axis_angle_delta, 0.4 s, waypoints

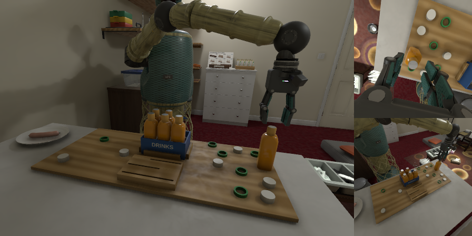R 846 330 200, 0 0 -100, -30 -95 0, 52. Camera 1374 -22 373, -95 7 -32, 7 100 3

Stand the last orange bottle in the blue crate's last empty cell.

position: -0.2 0.0 -3.7; gripper: 5.3
